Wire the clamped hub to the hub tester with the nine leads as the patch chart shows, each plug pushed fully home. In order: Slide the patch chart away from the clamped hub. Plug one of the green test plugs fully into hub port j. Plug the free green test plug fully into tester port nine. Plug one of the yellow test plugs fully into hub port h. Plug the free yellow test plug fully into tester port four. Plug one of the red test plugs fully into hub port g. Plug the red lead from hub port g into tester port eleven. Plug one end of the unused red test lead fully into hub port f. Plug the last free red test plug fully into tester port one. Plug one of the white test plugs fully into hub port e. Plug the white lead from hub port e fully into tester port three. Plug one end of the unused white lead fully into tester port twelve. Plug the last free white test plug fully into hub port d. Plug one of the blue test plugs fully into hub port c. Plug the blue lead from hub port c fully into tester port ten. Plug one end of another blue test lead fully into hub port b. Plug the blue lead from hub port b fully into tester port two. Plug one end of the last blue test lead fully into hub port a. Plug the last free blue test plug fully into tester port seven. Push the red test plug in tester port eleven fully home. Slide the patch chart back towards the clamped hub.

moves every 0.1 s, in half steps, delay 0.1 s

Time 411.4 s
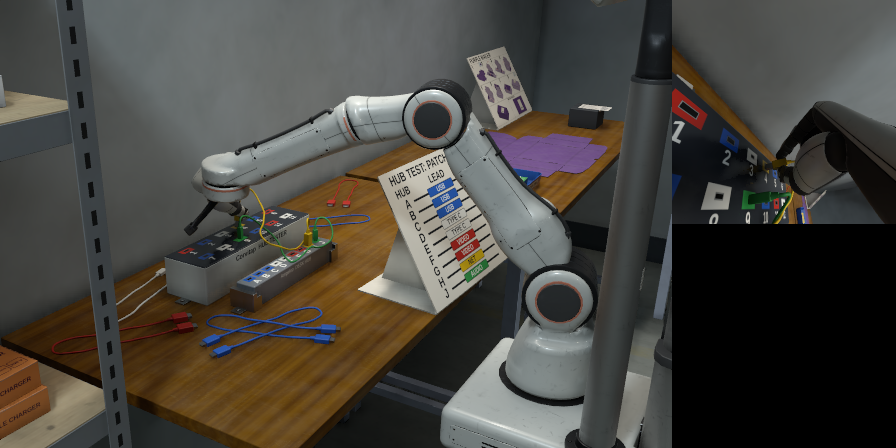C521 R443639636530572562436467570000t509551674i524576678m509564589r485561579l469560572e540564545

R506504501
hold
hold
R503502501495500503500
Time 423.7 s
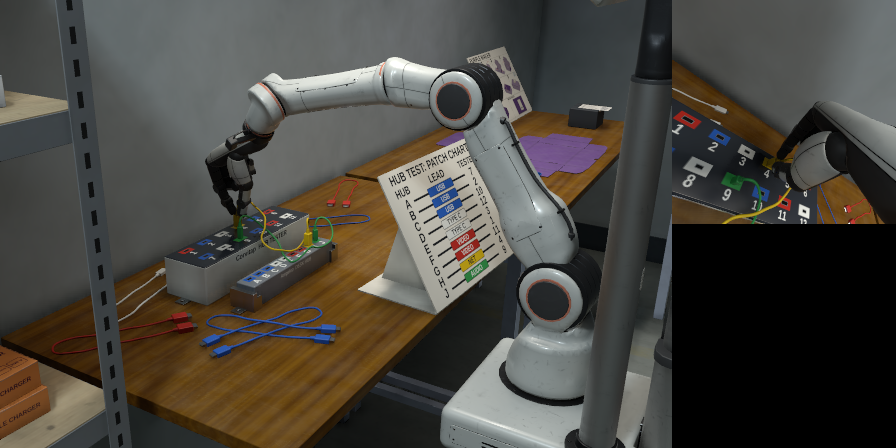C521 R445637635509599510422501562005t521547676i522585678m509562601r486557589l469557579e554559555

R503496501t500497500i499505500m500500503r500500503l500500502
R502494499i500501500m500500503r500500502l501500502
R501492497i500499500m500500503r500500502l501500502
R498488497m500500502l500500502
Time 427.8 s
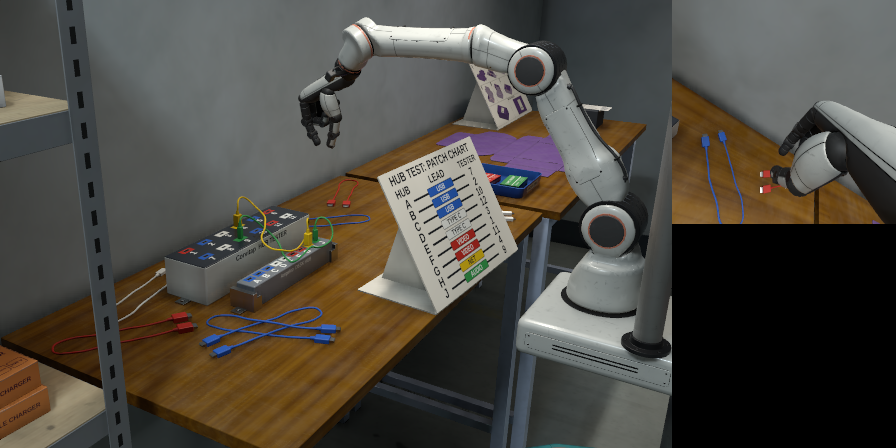C521 R492617709509599510422501563010t521544676i522589678m509562605r486557594l470555584e603559631

R509546549494488502500
R514572578489484502500
R516582591489480505500
R519590599489478505500
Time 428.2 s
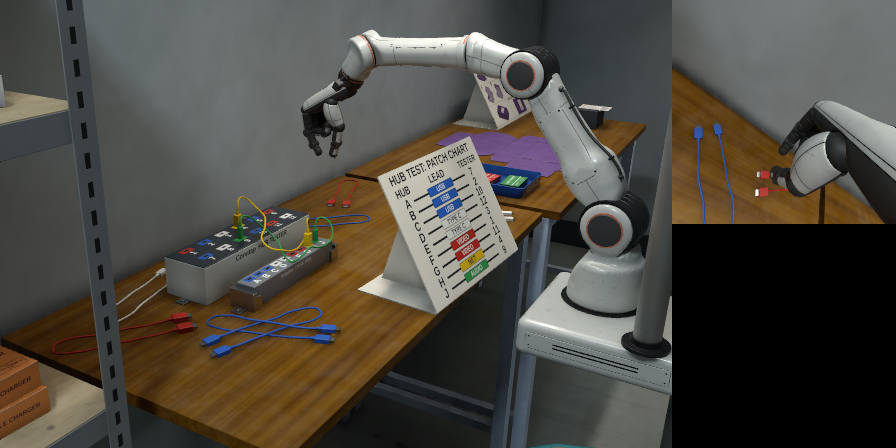C521 R494630723508600505415504553011t521543676i522590678m509562605r486557594l470555584e600565641

R518590597489478505500
R514588585489482505500
R510584568491484504500
R504564534
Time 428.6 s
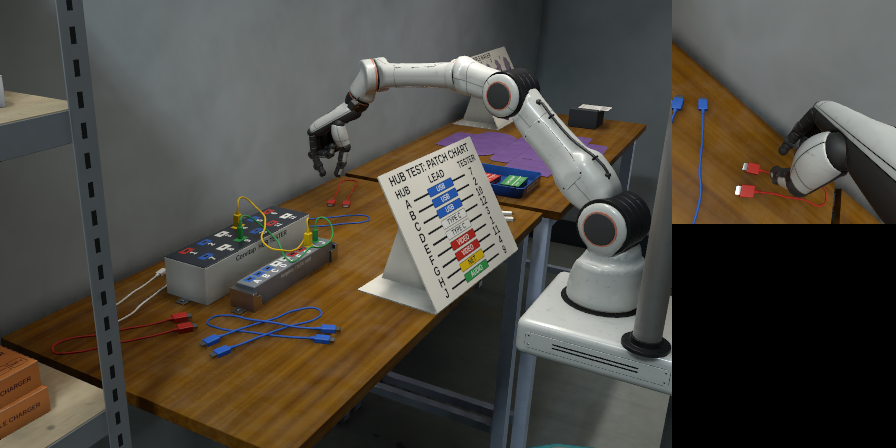C521 R497650741506600498408506539011t521543676i522590678m509562605r486557594l470555584e596580658

R500544507
R498520494
hold
hold
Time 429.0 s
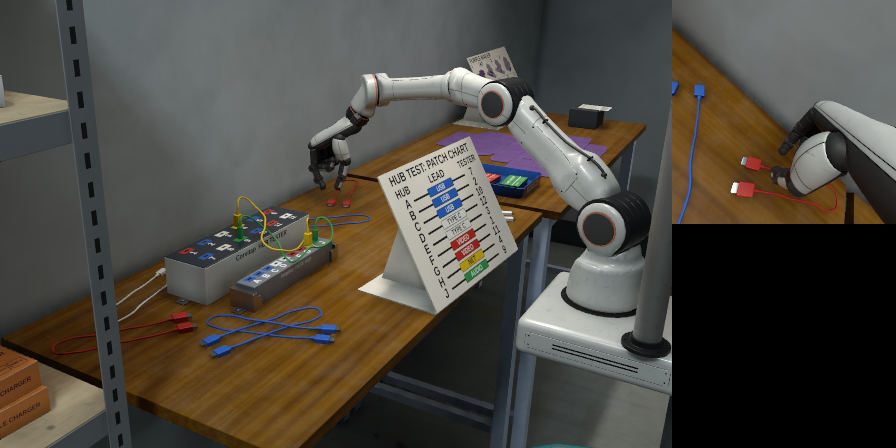C521 R497656742505600498408505538011t521543676i522590678m509562605r486557594l470555584e595582659

hold
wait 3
R501498497
hold
hold
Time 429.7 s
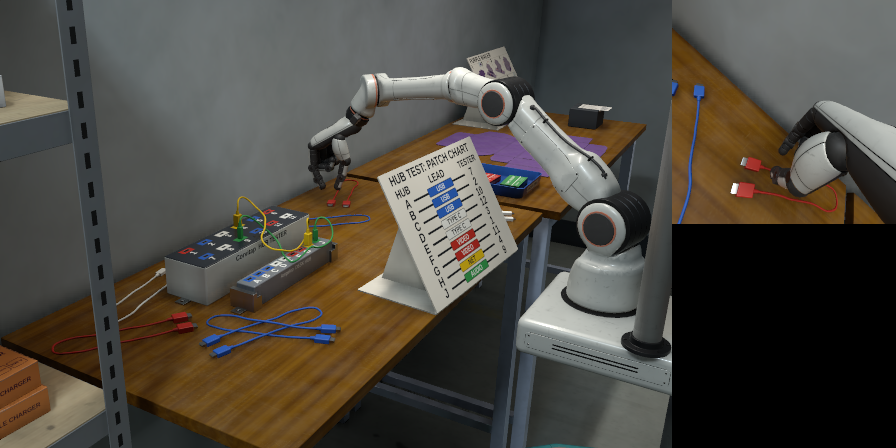C521 R497656742505600498408505539011t521543676i522590678m509562605r486557594l470555584e595582659

hold
R498508487501500502500
R495518475502502503500
R492522467
R494518470502504503500
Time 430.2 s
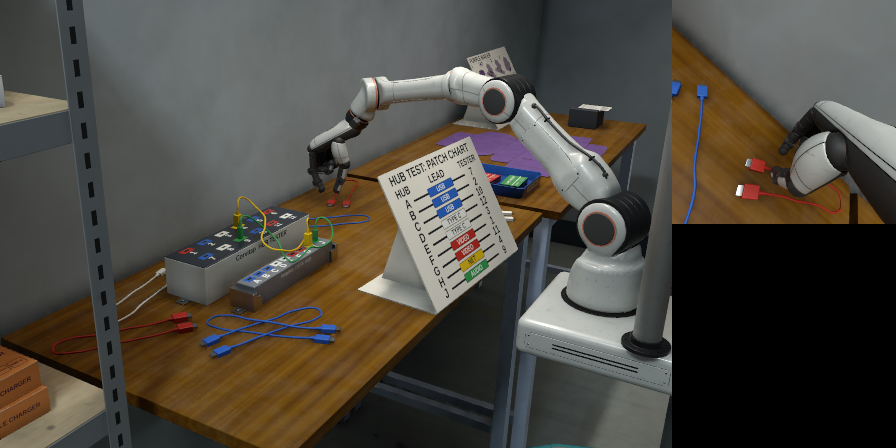C521 R495659738504600499408504539011t521543676i522590678m509562605r486557594l470555584e596578656

R498516482
R501512494
R502508499
hold
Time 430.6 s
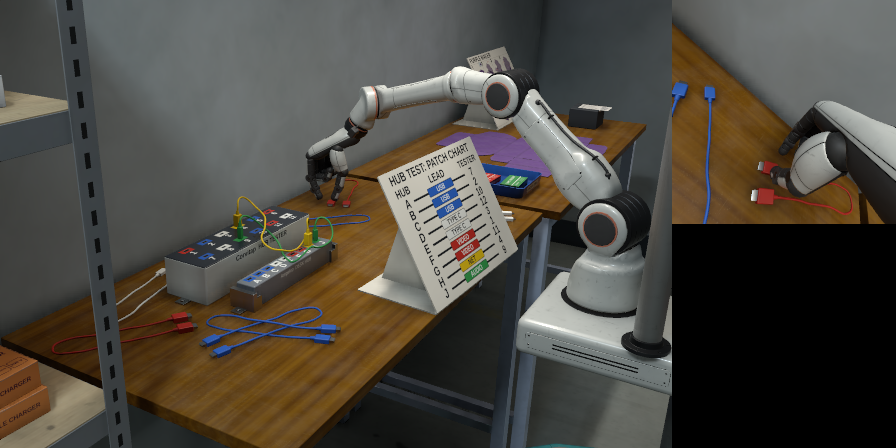C521 R495662736502600500409502541011t521543676i522590678m509562605r486557594l470555584e596577654

Rt500500501
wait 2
R506506498
R509506499
R511506498
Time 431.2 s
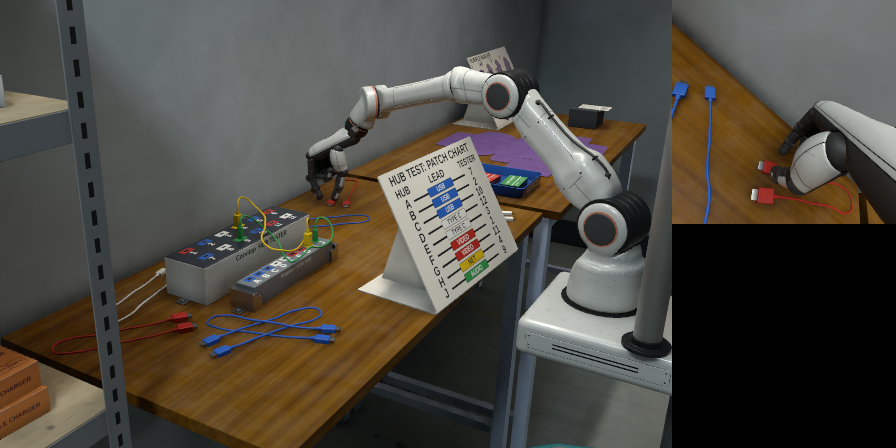C521 R495662735502600499409502541009t522545677i522590678m509562605r486557594l470555584e596577654

R512506497t500497500
R512508497t499496501
R511506498t499495501
R509506499
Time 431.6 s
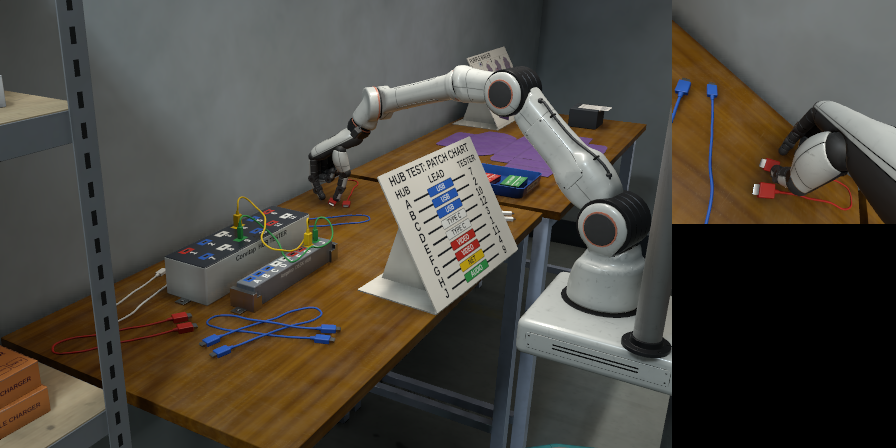C521 R497662735502600500409502541010t521544677i522590678m509562605r486557594l470555584e598575653

Rt500496501
Rt500498500
hold
Rt501501500
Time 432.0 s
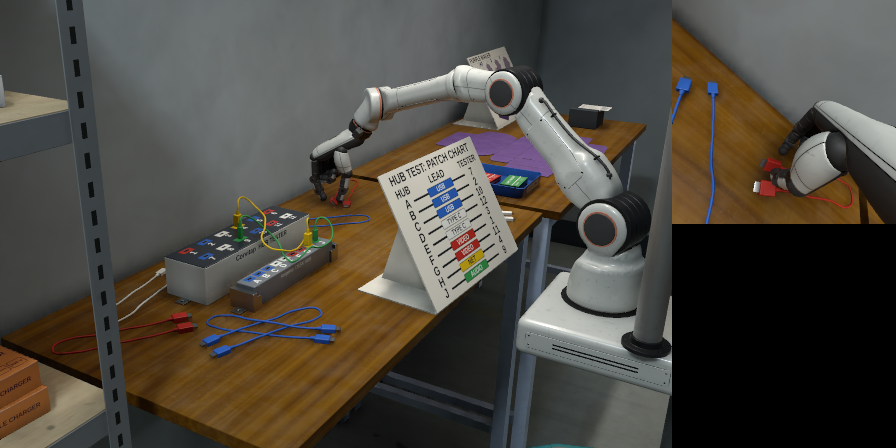C521 R497663735502600499409503541014t520540677i522590678m509562605r486557594l470555584e598575653

Ri502497500
hold
Ri502497500
Ri502496500
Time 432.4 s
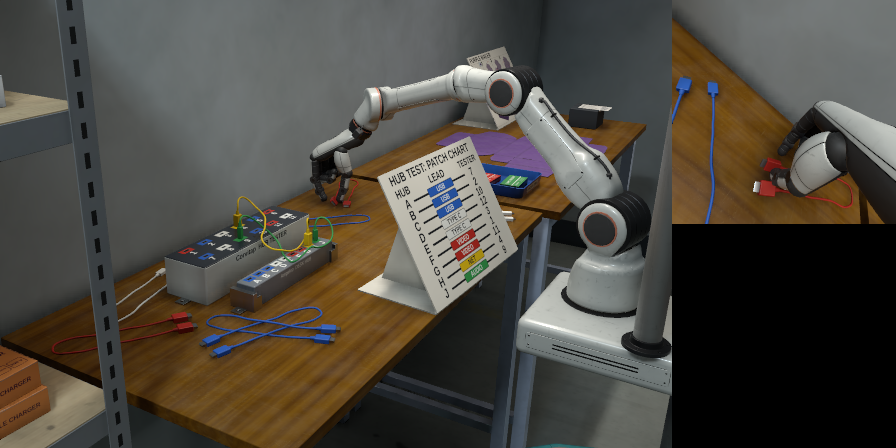C521 R497663735502600499409503541012t521540677i524587678m509562605r486557594l470555584e598575653

hold
Ri502496500
Ri502495500
Ri502495499
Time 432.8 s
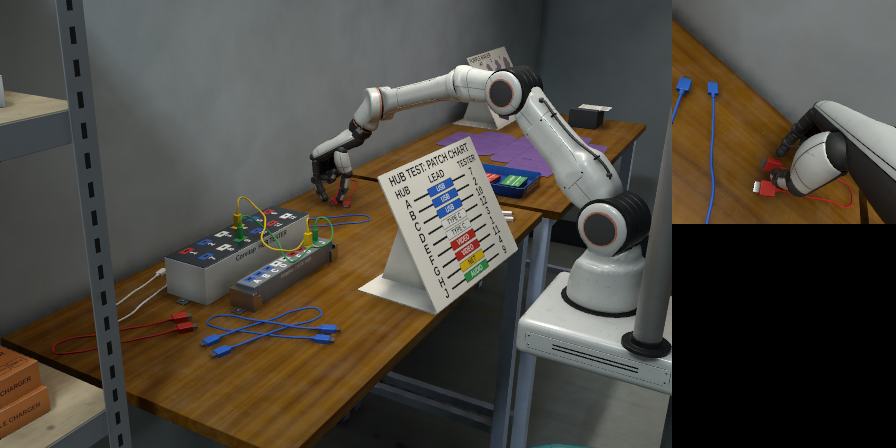C521 R497663735502600499409503541010t521540677i527582678m509562605r486557594l470555584e598575653

Ri502493498
Ri501494498
Ri501496499
Ri501498500
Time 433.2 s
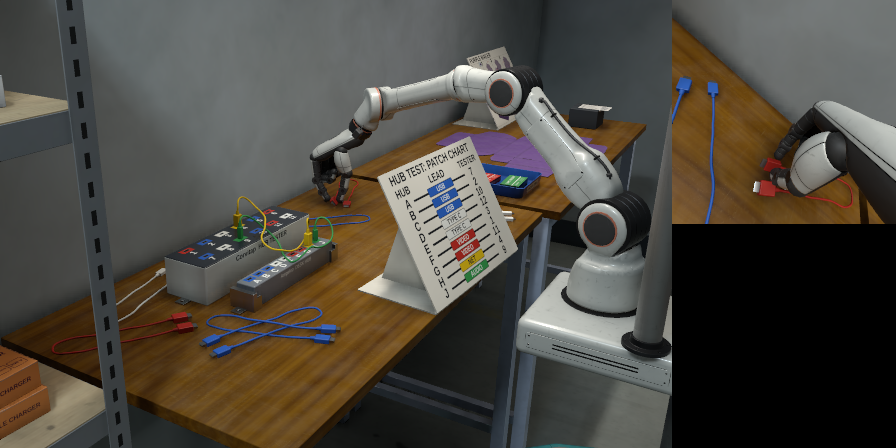C521 R497663735502600499409503541007t521540677i528575676m509562605r486557594l470555584e598575653

hold
Ri501498499
R502504499498500497500i501497499
R503506501495500493500
R503508501497500492500i500498499
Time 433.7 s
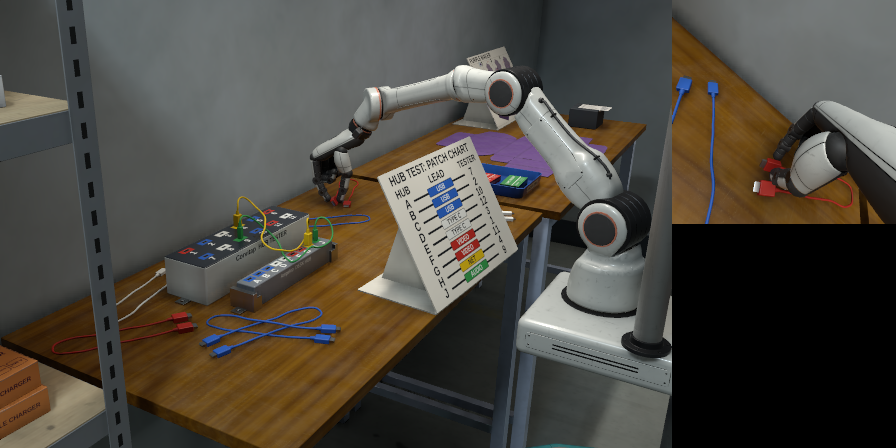C521 R498663735504600498409504541006t521540677i530573676m509562605r486557594l470555584e597576654

R503508498497500492500i500500499
R503504498498500494500i499502500
R504502499498500497500
Ri499501501
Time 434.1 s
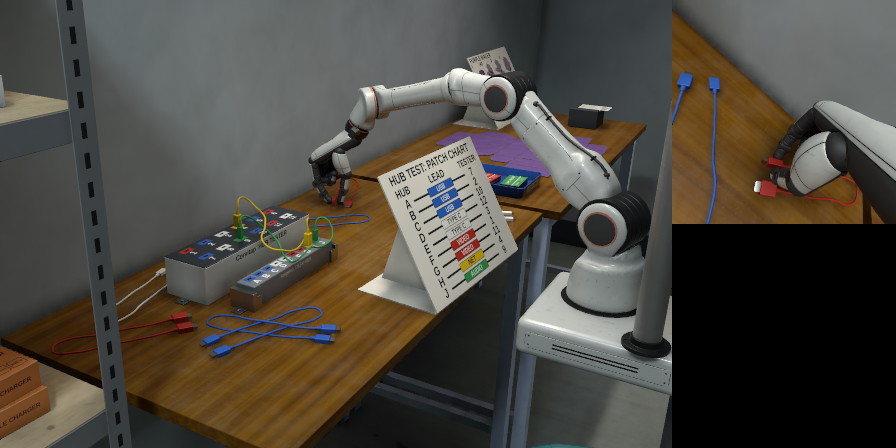C521 R498664735509600496409510541004t521541677i530572675m509562605r486557594l470555584e595579655

Ri500500501
R502498499
Ri501502501
Ri501503501
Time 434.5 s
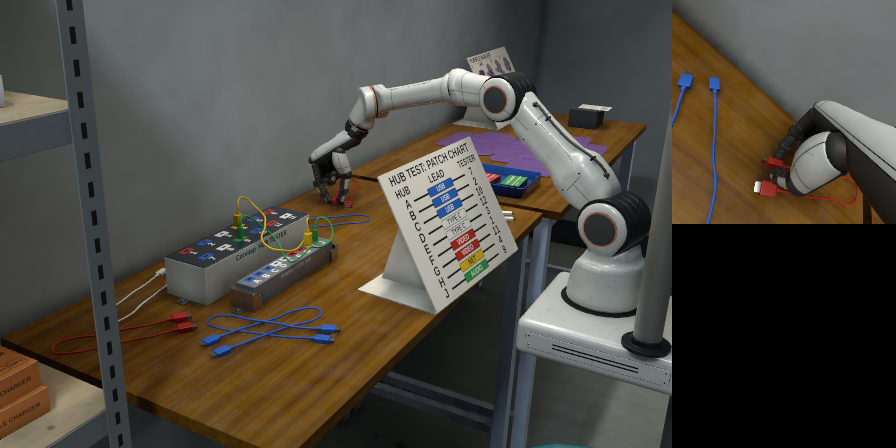C521 R498664735509599496409510541004t521541677i529572676m509562605r486557594l470555584e595579656

Ri501505502
Ri500506502
hold
Ri499505501
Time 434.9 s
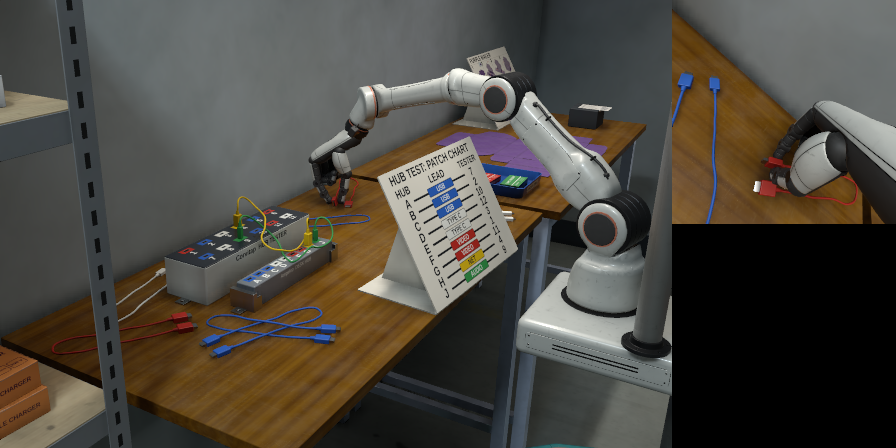C521 R498664735509599496409510541005t521541677i530574676m509562605r486557594l470555584e595579655

Ri499503501
R502504499i500502500
R502506499
R504506499i501501500
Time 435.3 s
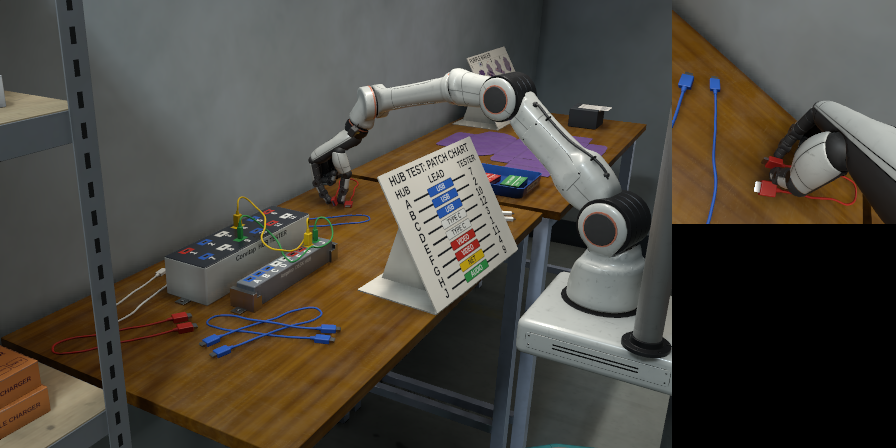C521 R498664735509599496409510541006t521541677i529574676m509562605r486557594l470555584e595579655

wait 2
R503506498
Ri500501501
hold
Rt500509499i493504502
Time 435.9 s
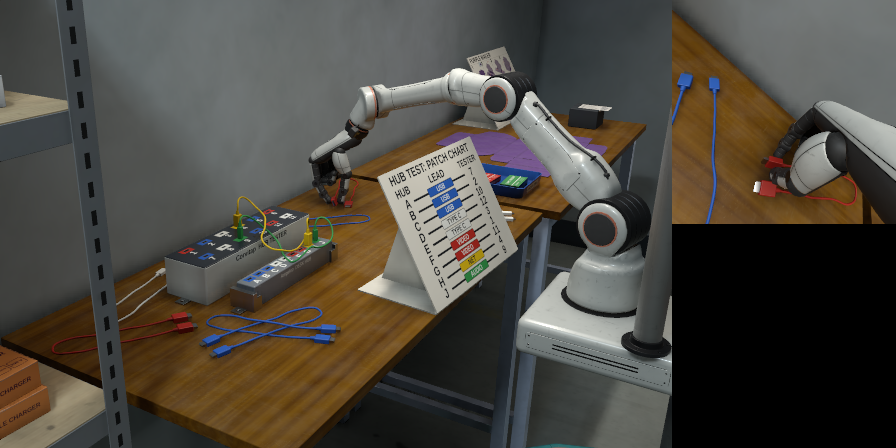C521 R498664735509600496409510541005t521541677i530574676m509562605r486557594l470555584e595579655

Ri493503502
R504504499t500505499i494506502
R506504501t501509498i499501500m500500498r500500498l500500498
R504498502t501514496i501494497m500499495r500500496l501500496
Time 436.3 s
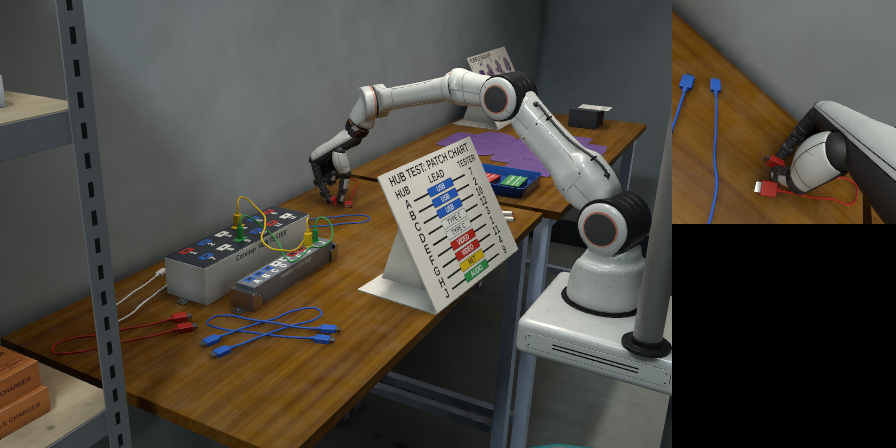C521 R498664734509600496409510541002t521545677i524575677m509562605r486557594l470555584e596578655

R503488501t501516496i502490496r500500496l501501496
R503480501t501515496i502488496m500500495r500500496l501501496
Rm500500495r500500496l501501496
Rt501514496i502487495r500500496
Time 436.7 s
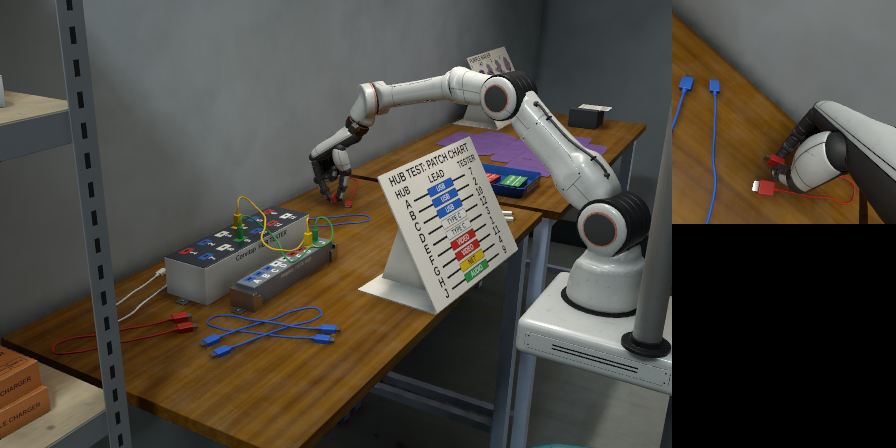C521 R499661735509599496409510541000t520547677i524575677m509561598r486557588l470557579e596578655

Rm500500496r500501496l500501497
Rm500500496r500501496l500501497
hold
R501488497t501516495i502486494m500500496r499501496l500501497
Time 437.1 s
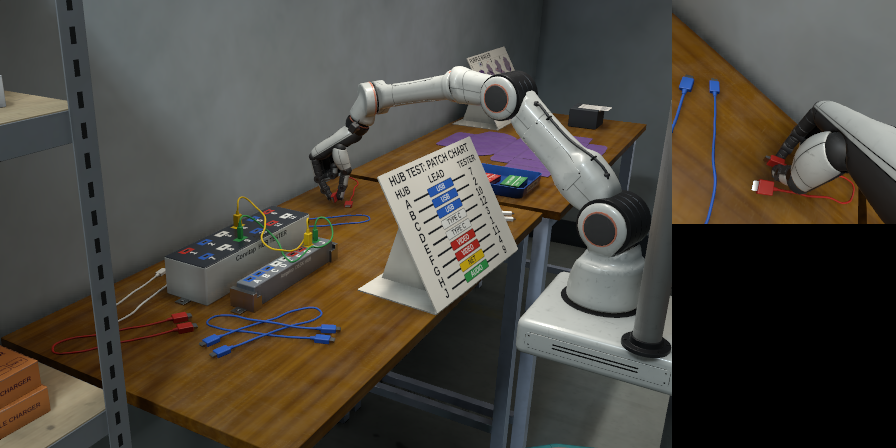C521 R499661735509599496409510541000t519547677i524574676m509561594r486558583l470558575e596578655

R501470494t501517495m500501497
R500440486501500502500i503486494m500501497r499502497l500501498
R501412470502500503500m500502498l500501499
R500394454503500505500
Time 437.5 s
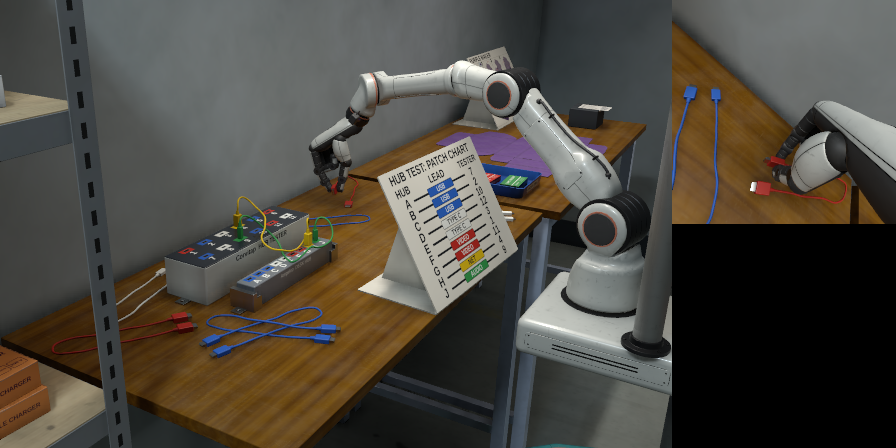C521 R498650732508600496409509541000t518547677i525574676m509563590r486559580l469559572e598573652

R499390445503498505500m500501499r500502499
R497408432503488505500
R496442409502472503500
R496476387501460502500
